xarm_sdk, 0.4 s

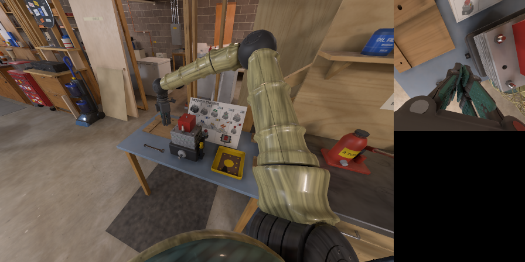R 830 -256 204, 1 0 -100, -100 8 -1, 3. Base. Head -32 38. Camera 123 -46 682, 67 -42 -62, -53 -85 0
arm.set_servo_cartesian([830.1, -256.0, 204.3, -179.4, 0.1, -94.5])
arm.set_gripper_position(25)
base.move(0.0, 0.0, 0.0)
head.move(-32.1, 38.0)

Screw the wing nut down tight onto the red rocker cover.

arm.set_servo_cartesian([773.5, -300.9, 292.5, -179.8, 0.5, -54.2])
arm.set_gripper_position(3)
head.move(-31.9, 37.9)
